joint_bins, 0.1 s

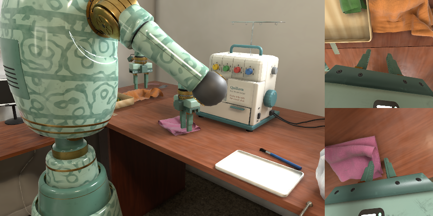R joints 40 48 -60 117 85 -111 107, 377 -226 26, 2 -2 -100, -22 -98 2, 30. L joints 97 37 -112 98 109 -80 -18, 484 188 100, -1 0 -100, 98 -21 -1, 46. Torso joints 316. Base. Camera -355 -870 416, 65 69 -31, 73 -68 0

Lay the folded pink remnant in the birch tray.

128 130 129 128 130 129 124 69 128 128 128 128 128 128 128 106 128 128 128 128
